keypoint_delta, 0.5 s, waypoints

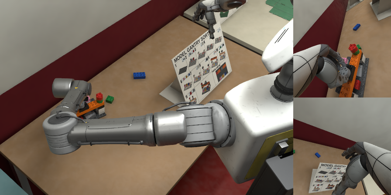R 278 805 1129, 0 100 0, -37 0 93, 104, tips 9 -10 133, 25 112 135, 7 113 135, -11 113 131. L -218 1178 1027, 0 100 1, -19 1 -98, 22, tips 15 -32 134, 26 -70 135, 6 -70 135, -11 -47 60. Base. Camera 1306, 5 74 67, 100 -7 0

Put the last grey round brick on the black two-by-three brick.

R499500501501500499501501499 L502503499503499514498500485t502460482i497521492m499520490r500501501 B500500500
